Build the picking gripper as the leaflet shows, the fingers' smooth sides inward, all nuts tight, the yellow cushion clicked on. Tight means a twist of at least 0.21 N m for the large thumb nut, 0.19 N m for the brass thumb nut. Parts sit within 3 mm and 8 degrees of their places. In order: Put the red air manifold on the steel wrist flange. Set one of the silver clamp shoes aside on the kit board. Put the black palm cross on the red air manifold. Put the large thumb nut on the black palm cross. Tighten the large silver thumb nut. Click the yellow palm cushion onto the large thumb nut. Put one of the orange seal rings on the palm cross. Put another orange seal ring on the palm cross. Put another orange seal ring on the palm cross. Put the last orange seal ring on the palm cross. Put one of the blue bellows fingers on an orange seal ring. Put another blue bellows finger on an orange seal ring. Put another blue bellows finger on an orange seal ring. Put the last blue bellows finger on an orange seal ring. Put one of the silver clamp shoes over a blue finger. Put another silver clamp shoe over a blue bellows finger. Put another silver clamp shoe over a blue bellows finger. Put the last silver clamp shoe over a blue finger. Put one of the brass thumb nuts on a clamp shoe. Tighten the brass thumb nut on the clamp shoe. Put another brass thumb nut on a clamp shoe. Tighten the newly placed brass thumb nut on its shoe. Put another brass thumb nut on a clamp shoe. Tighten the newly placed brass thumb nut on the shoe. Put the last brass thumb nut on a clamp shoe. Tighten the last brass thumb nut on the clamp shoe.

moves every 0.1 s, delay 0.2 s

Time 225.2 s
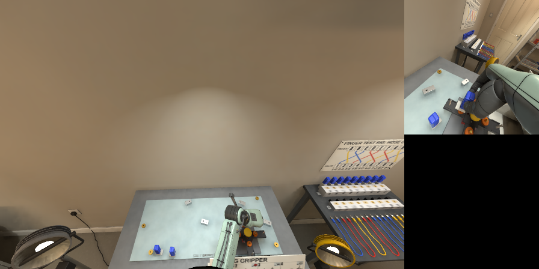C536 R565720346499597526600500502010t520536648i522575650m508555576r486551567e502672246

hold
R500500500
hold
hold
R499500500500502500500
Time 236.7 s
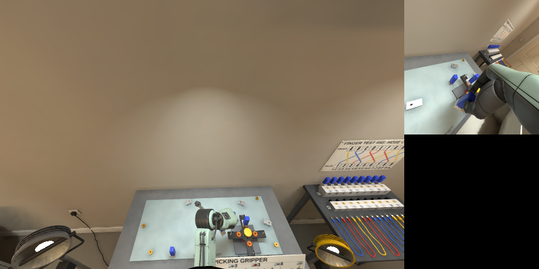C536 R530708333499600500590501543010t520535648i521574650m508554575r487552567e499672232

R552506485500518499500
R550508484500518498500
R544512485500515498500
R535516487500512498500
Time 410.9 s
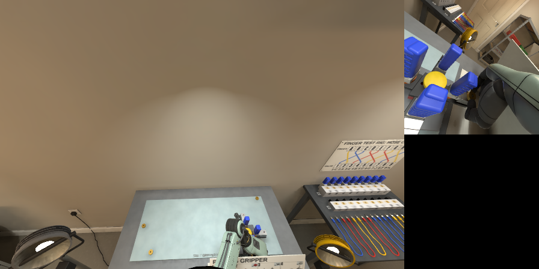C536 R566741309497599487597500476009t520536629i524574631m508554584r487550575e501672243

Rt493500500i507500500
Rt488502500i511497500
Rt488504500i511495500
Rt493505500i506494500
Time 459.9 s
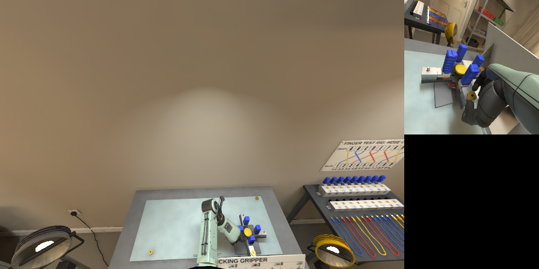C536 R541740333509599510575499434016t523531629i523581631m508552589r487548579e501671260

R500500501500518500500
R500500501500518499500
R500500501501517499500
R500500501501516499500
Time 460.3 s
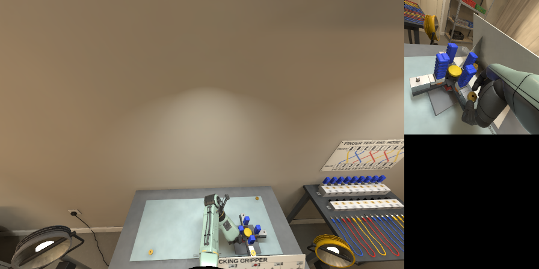C536 R541740333513599508555499417016t523531629i523582631m508552589r487548579e503669268

R499500501500514500500
R500500501500510500500
R500499500500507500500
R500500499500504500500
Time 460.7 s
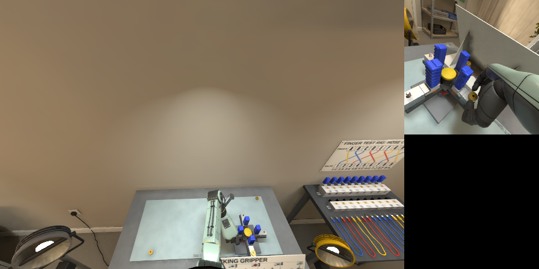C536 R541740333516599505534500406016t523531629i523582631m508552589r487548579e505666275

hold
hold
hold
R500500501
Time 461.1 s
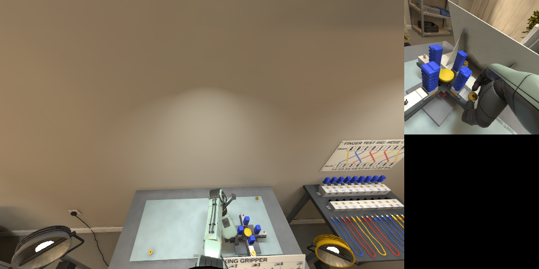C536 R541740333517598504527500404016t523531629i523582631m508552589r487548579e505666277

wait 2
Ri500499500
Rt499503500i500496500
Rt500504500i501495500
Rt500504500i501495500
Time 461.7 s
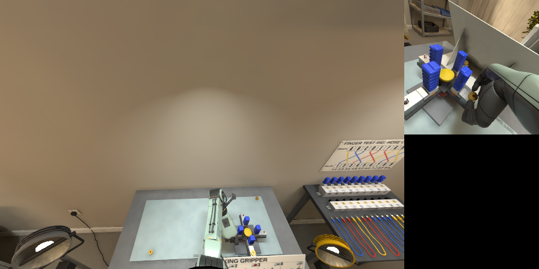C536 R541740333517598504527500404016t523532629i523581631m508552589r487548579e505666277

Ri501495500
Rt500497499i500495500
Rt500498499i499500500
Rt500501499i500499499m500500499r500500499
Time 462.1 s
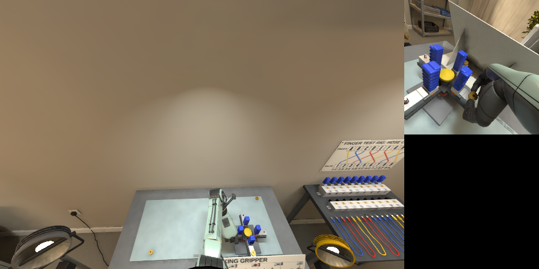C536 R541740333517598504527500404009t522535629i524575631m508552589r487548579e505666277

Rt500503499i500498498m500500497r500500497
Rt500503499m500500496r500500496
Ri500497499m500500496
Rm500500496r500500497
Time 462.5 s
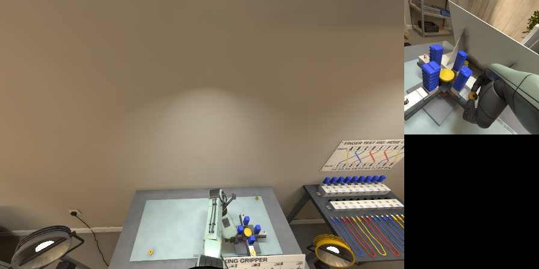C536 R541740333517599504527500404009t522535628i524574630m508552587r487549577e505666277

Rm500500496r500501497
Rt500502500r500501497
Rm500501498r500501498
hold
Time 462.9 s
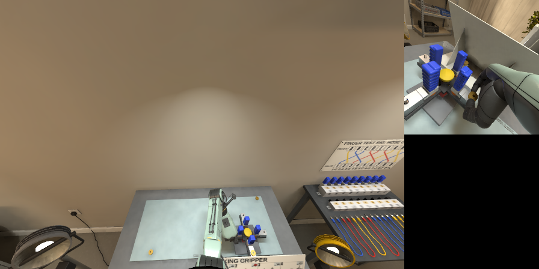C536 R541740334517598504527500404009t522535628i524574630m508552582r487549573e505666277

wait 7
Rt500503499i500498499m500500501r500500501
Rt500499500i500503500m500500503r500500502
Rt500497500i501505500r500500503
Rt496498500i505503500m500500503r500499503
Rt490500500i509500500m500500503r500499503
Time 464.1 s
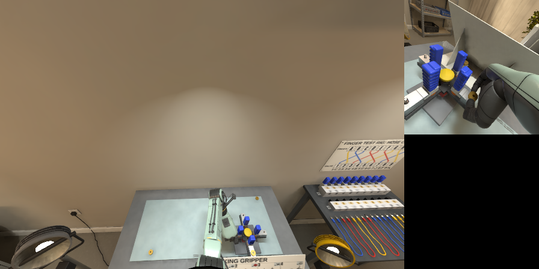C536 R541740333517598504527500404010t522535629i524576630m508553582r487550573e505666277

Rt486503500i512496500m500500503
Rt488504500i509495500r500500502
Rt495505500i504494500m500500502
Rt501506499i499494499r500500502
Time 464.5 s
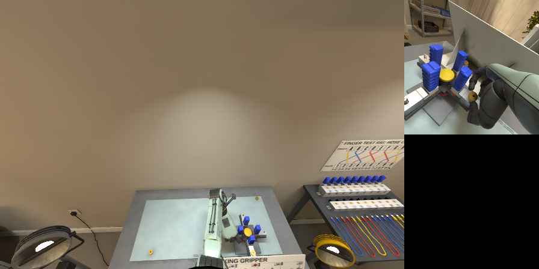C536 R541740333517599504527500404010t510535629i535575631m508553586r487549577e505666277

Rt505507499i497493499
Ri496495499m500501501
Rt504503499i497498499
Rt505502499i497499499
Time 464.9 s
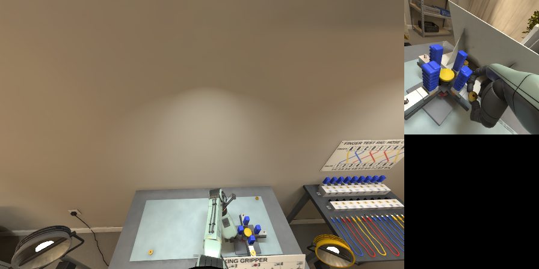C536 R541740333517598504527500404001t509540629i536568630m508553587r487549579e505666277

Rt506501499i496499499r500500501
Rt508501499i496500499
Rt509502499i495500499m500500501
Rt509502498i495499498
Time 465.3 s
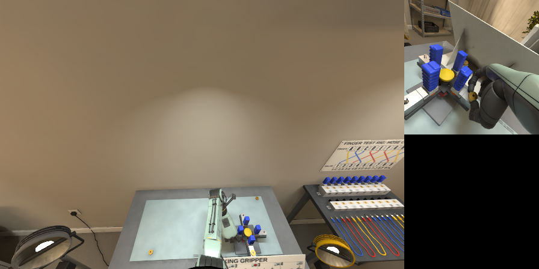C536 R541740333517598504527500404004t511538629i532570631m508554588r487549579e505666277

Rt508502498i495498498
Rt507503498i496497499
Rt504499499i497501500
Rt503498499i499504500
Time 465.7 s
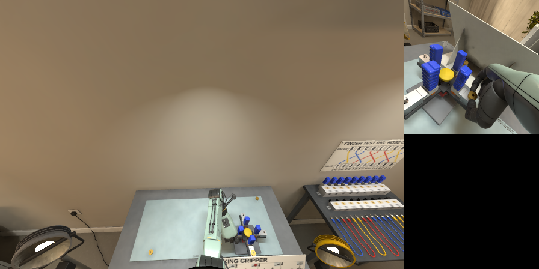C536 R541740333517598504527500404008t519536630i526573630m508554589r487549580e506666277

Rt501497499i500505500
Rt498498499i503504500
Rt492500500i507500500
Rt487502500i511497500
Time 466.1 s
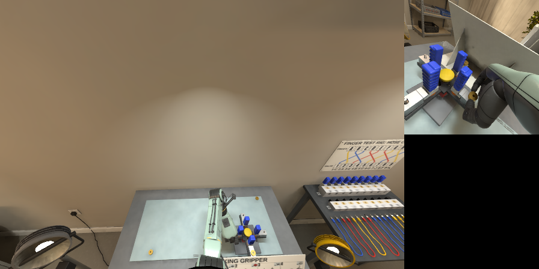C536 R541740333517598504527500404013t522533629i524578630m508554589r487549580e505666277

Rt487504500i511494500
Rt493505500i507494500
Rt499506500i501494500
Rt504506499i497494499
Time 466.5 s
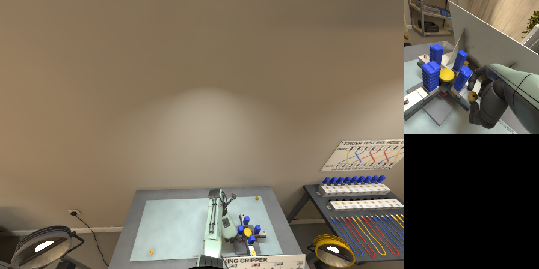C536 R541740333517598504527500404009t508536629i537574631m508554589r487549580e505666277

Rt505506499i496494499
Rt505504499i497497499
Rt504503499i497499499
Rt505502499i496499499
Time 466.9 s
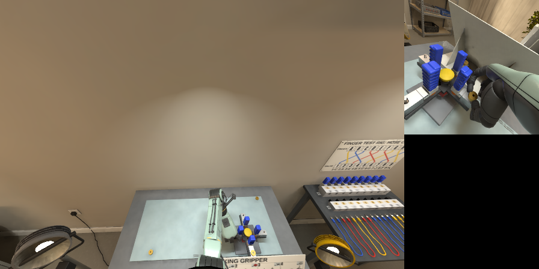C536 R541740333517598504527500404001t509540629i535568630m508554589r487549580e506666277

Rt507501499i496500499
Rt508501499i495500499
Rt509502498i495499498
Rt508502498i494499498
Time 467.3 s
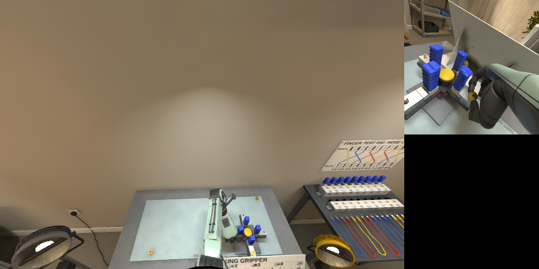C536 R541740333517598504527500404005t513538629i532571631m508554589r487549580e505666277

Rt507503498
Rt506503498
Rt503499499i499502500
Rt502497499i499505501
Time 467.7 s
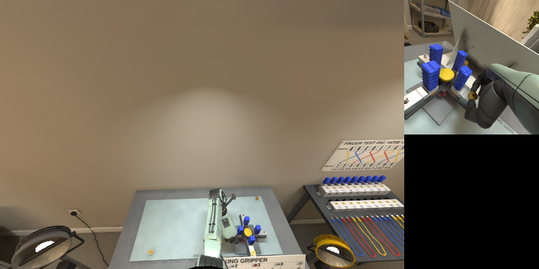C536 R541740333517598504527500404008t520536630i525573630m508554589r487549580e505666277

Rt500498499i501505500
Rt495499499i505502500
Rt489501500i510498500
Rt487503500i512495500
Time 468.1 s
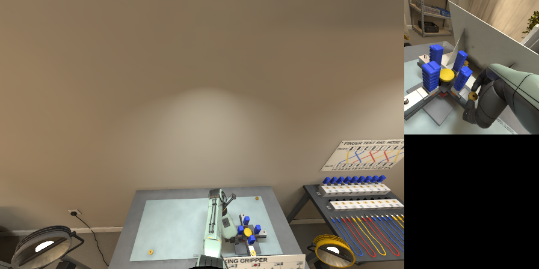C536 R541740333517598504527500404013t522533629i525578630m508554589r487549580e505666277

Rt490504500i508495500
Rt496505500i503495500
Rt502506499i499494499
Rt504507499i496493499
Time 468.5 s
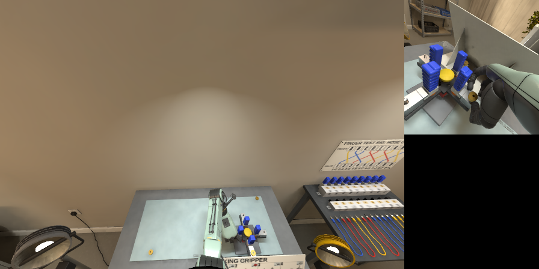C536 R541740333517598504527500404008t508537629i538573630m508554589r487549580e505666277

Rt505505500
Rt504503499i497498499
Rt505502499i497499499
Rt506501499i496500499
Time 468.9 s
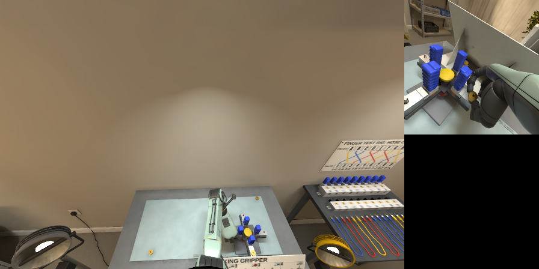C536 R541740333517598504527500404002t509540629i535568631m508554589r487549580e506666277

Rt508501499i495500499
Rt509502499i495500499
Rt509502498i495499498
Rt507503498i495498499
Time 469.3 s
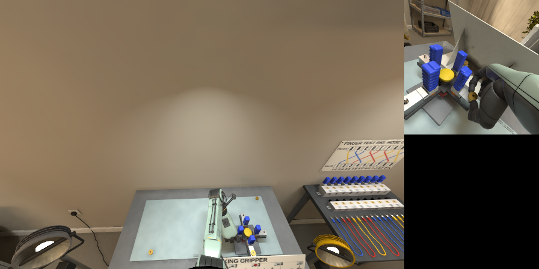C536 R541740333517598504527500404006t514537630i530571631m508554589r487549580e505666277

Rt506503498
Rt504499499i498501500
Rt503498499i499504500
Rt501498499i500505500
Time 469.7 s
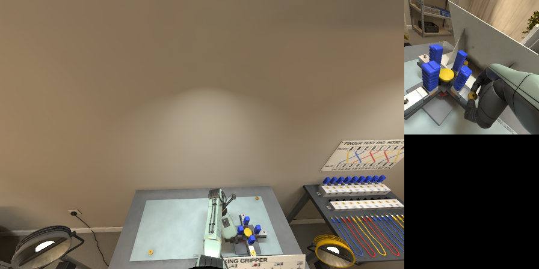C536 R541740333517598504527500404009t520536630i524573630m508554589r487549580e505666277

Rt497499499i503504500
Rt491500500i508500500
Rt487502500i512496500
Rt488504500i511494500
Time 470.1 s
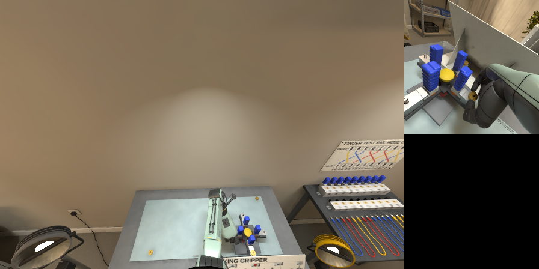C536 R541740333517598504527500404013t520533629i526578630m508554589r487549580e505666277

Rt494505500i506495500
Rt500506499i500494499
Rt504506499i496494499
Rt505505499i496495499
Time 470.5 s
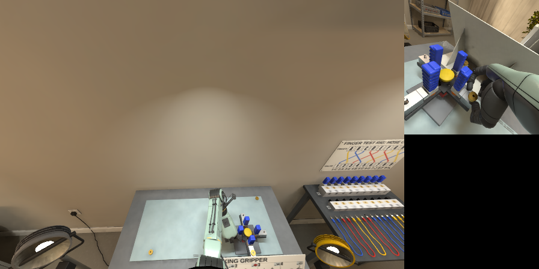C536 R541740333517598504527500404006t507538629i538572631m508554589r487549580e505666277

hold
Rt504503499i497499499
Rt506502499i496499499
Rt507501499i495500499
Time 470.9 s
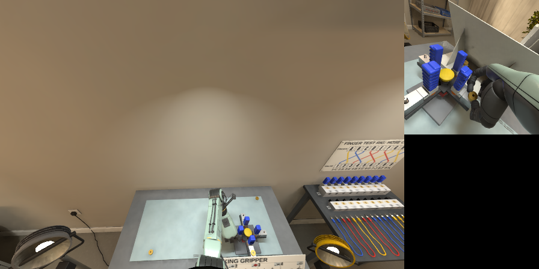C536 R541740333517598504527500404002t510540629i535569630m508554589r487549580e506666277

Rt508501499i495500499
Rt509502498i495499498
Rt508503498i495498499
Rt507503498i496498499
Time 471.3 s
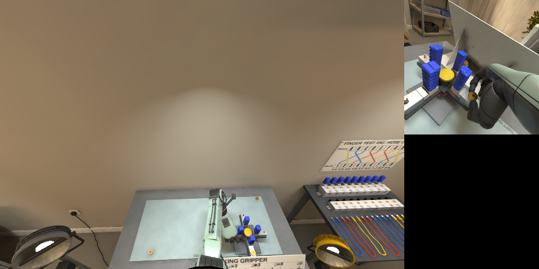C536 R541740333517598504527500404007t515537630i529572631m508554589r487549580e505666277

Rt504499499i497501500
Rt503499499i499503500
Rt502498499i500505500
Rt499498499i502504500
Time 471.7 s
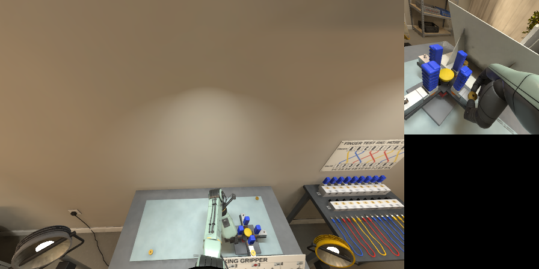C536 R541740333517598504527500404010t521535630i524574630m508554589r487549580e505666277

Rt494499499i506501500
Rt489501500i511498500
Rt487504500i512495500
Rt491505500i507494500
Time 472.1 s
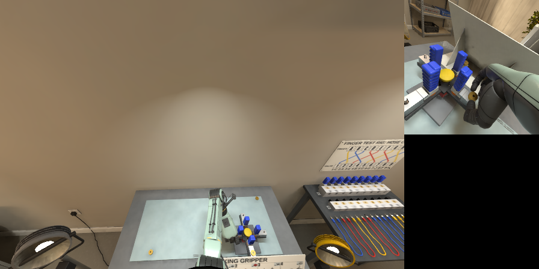C536 R541740333517598504527500404013t518533629i528578631m508554589r487549580e505666277

Rt497506500i502494500
Rt502506500i497494499
Rt504506499i496494498
Rt505504499
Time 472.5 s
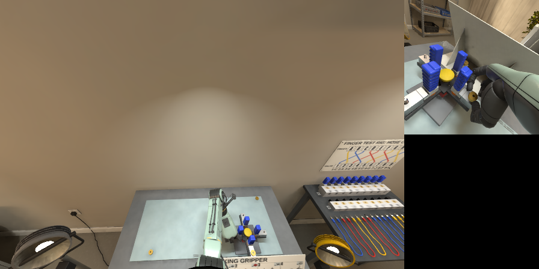C536 R541740333517598504527500404004t508539629i537571631m508554589r487549580e505666277

Rt505503499i498498499
Rt506502499i497499499
Rt507501499i496500499
Rt508501499i495500499
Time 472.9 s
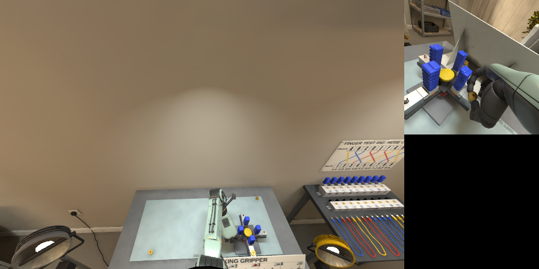C536 R541740333517598504527500404002t510540629i535569630m508554589r487549580e506666277

Rt508502498i494500499
Rt508502498i494499499
Rt508503498i495498499
hold
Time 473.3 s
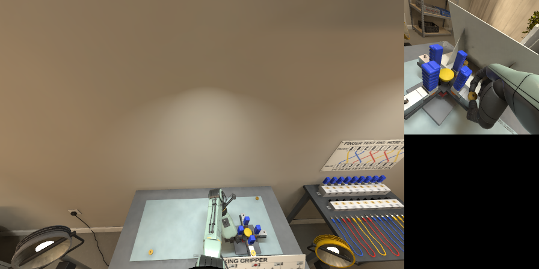C536 R541740333517598504527500404007t516537630i528572630m508554589r487549580e506666277

Rt503499499i498502500
Rt502498498i499505500
Rt501498499i500505500
Rt496499499i504503500
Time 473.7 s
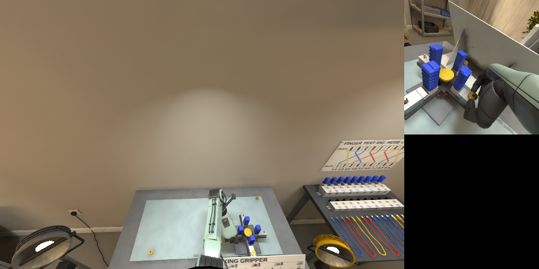C536 R541740333517598504527500404010t521535630i524574630m508554589r487549580e505666277

Rt491500500i510499500
Rt487502500i513496500
Rt489504500i510495500
Rt495505500i504494500
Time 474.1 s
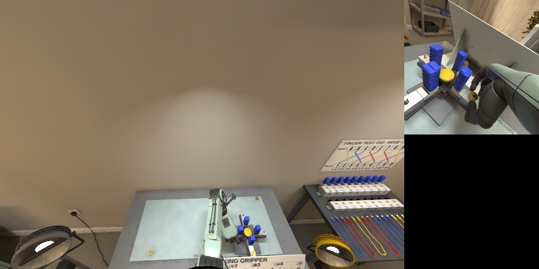C536 R541740333517598504527500404013t515534629i531577630m508554589r487549580e505666277

Rt501506499i499494499
Rt504507500i496493499
Rt504505500i496495499
Rt504504499
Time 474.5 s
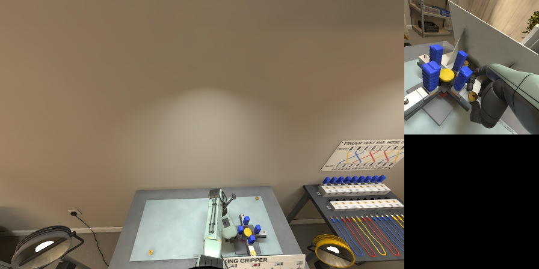C536 R541740333517599504527500404004t508539629i537570630m508554589r487549580e505666277

Rt505502499i497499499
Rt506502499i496499499
Rt507501499i495500499
Rt508502498i495500498
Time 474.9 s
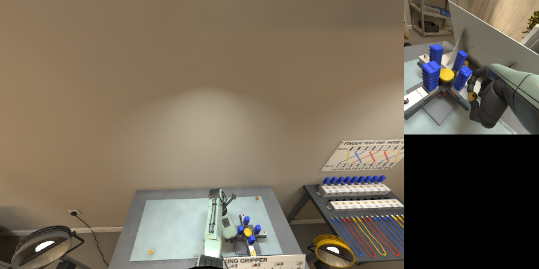C536 R541740334517598504527500404003t510539629i534569630m508554589r487549580e505666277

Rt509502498i495499498
Rt508503498i495499499
Rt507503498i496498499
Rt504499499i497501500
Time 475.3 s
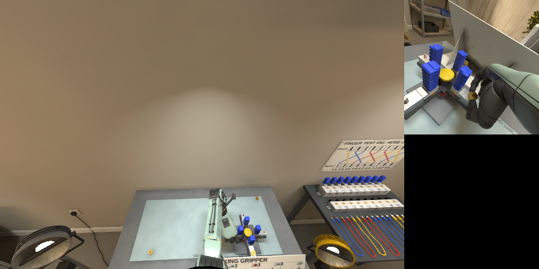C536 R541740333517598504527500404007t518537630i528573630m508554589r487549580e506666277

Rt503498499i499504500
Rt502497499i500505501
Rt498498499i503504500
Rt492500500i507500500
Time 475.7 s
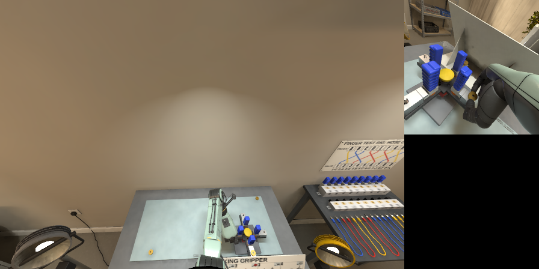C536 R541740333517598504527500404011t522534629i524576630m508554589r487549580e505666277

Rt487502500i511497500
Rt487504500i511494500
Rt492505500
Rt499506499i501494499
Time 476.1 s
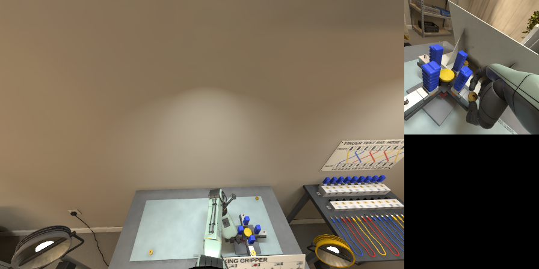C536 R541740333517598504527500404012t512534629i534576631m508554589r487549580e505666277

Rt504506499i497494499
Rt505506499i496494499
Rt505504500
Ri497498499
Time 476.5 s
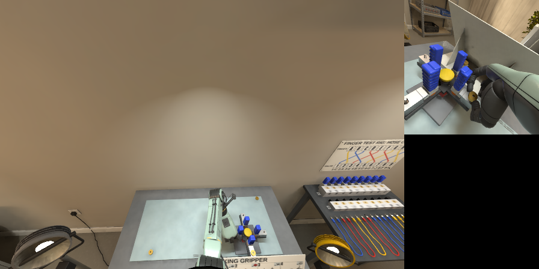C536 R541740333517599504527500404002t509540629i536569630m508554589r487549580e505666277

Rt505502499i496499499
Rt507501499i495500499
Rt508501498i495500498
Rt509502498i495499498
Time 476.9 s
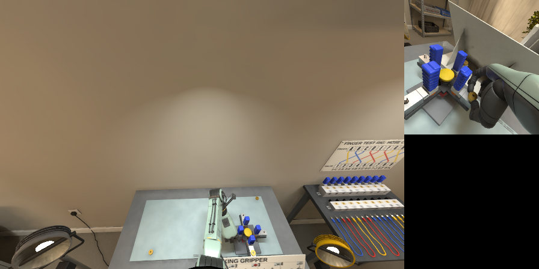C536 R541740334517598504527500404004t511539629i533570631m508554589r487549580e505666277

Rt509502498i495499499
Rt508503498i496498499
Ri497497499
Rt503499499i498502500
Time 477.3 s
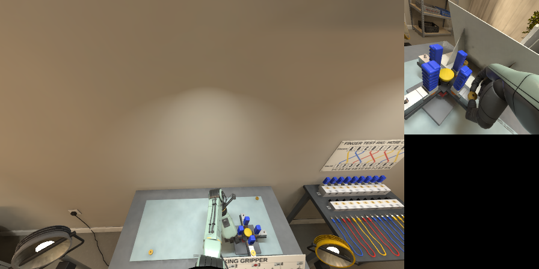C536 R541740333517598504527500404008t519536630i526573630m508554589r487549580e506666277

Rt502497499i499505501
Rt500498499i501505500
Rt495499499i506502500
Rt489501500i510498500
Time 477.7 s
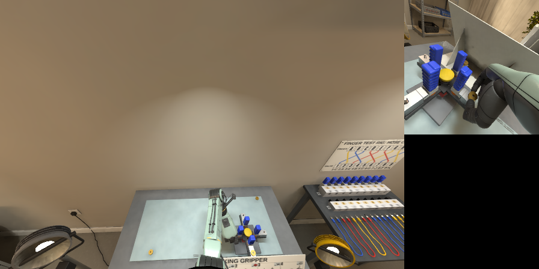C536 R541740333517598504527500404012t522534629i524577631m508554589r487549580e505666277

Rt487503500i512495500
Rt490504500i508495500
Rt496505500i503495500
Rt501506499i498494499
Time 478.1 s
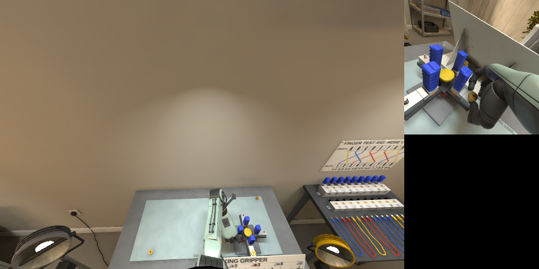C536 R541740333517598504527500404010t510535629i536574631m508554589r487549580e505666277

Rt504507499i496494498
Rt505505500i497496499
Rt505503499i498498499
Rt505502499i497499499
